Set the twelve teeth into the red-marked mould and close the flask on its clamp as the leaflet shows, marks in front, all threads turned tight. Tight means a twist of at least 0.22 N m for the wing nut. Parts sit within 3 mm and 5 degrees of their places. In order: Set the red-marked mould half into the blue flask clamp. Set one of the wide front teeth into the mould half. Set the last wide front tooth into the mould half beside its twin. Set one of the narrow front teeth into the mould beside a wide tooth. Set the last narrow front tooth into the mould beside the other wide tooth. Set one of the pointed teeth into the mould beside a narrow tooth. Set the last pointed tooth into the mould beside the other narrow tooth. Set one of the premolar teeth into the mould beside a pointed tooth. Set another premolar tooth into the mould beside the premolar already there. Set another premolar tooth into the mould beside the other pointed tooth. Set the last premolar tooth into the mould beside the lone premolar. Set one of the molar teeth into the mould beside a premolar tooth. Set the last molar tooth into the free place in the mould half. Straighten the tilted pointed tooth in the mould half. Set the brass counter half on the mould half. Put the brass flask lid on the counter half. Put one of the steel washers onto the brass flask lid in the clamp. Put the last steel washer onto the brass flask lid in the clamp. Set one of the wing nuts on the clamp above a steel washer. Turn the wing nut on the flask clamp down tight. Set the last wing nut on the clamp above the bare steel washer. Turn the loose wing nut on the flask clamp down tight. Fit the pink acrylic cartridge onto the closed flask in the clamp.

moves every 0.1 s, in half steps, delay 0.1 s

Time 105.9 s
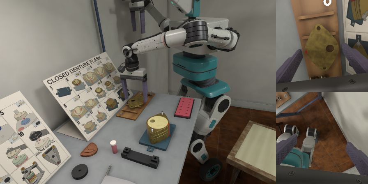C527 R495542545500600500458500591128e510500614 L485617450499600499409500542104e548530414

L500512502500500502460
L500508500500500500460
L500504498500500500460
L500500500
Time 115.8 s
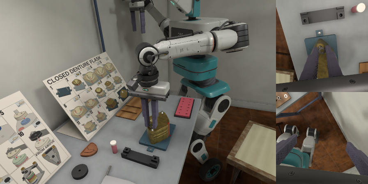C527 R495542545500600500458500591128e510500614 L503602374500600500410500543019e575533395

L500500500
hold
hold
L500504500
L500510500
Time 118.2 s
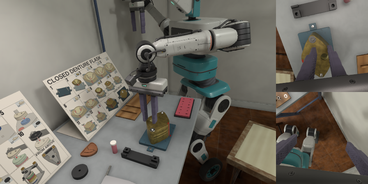C527 R495542545500600500458500591128e510500614 L500601392500600499415500553028e576530395

L484496623500524500500
L484498623502524500500e473484517
L484500623502524500500e465482522
L484500623502522500500e459486526
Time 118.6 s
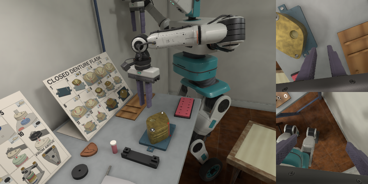C527 R495542545500600500458500591128e510500614 L497601420500600499427500568028e570527399

L484500623502522500500e455488530
L486502623502524500500e448490536
L484506623502524500500e444490543
L484510623502524500500
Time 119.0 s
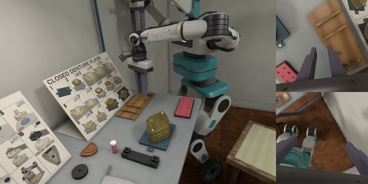C527 R495542545500600500458500591128e510500614 L494601444500600499438500579028e559524407

L484516623502524500500
L484524619500522500500
L487534609500520500500e443508561
L489546594502518500500
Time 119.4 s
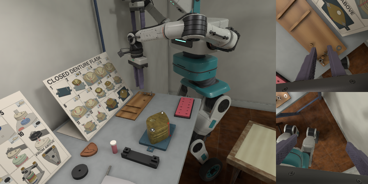C527 R495542545500600500458500591128e510500614 L491607470500600499453501588028e545525421

L491550564502512500500
L494544532502506500500
L498530510
hold
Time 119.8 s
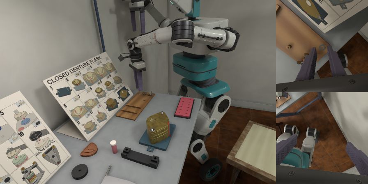C527 R495542545500600500458500591128e510500614 L490616480501600500458500591028e539530426

L500502500500500502500
hold
hold
L502510500
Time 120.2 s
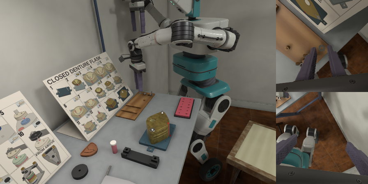C527 R495542545500600500458500591128e510500614 L490616480500600500458500591028e539530426

L504522500
L502524500
L500520500
L500514500
